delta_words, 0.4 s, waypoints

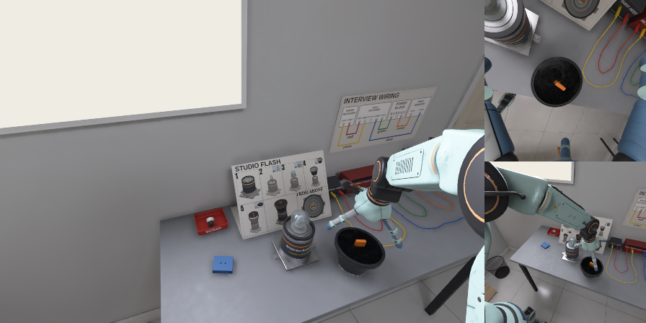R 375 533 488, 11 94 31, 97 -16 15, 142, tips 0 -108 128, 95 54 130, -94 55 130. Base. Camera 748, 0 54 84, 100 0 0

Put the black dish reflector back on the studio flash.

R right 22 down 71 near 7 tipnear 17 cw 4 tipleft 7t500500500i500500500m500500500 B500500500
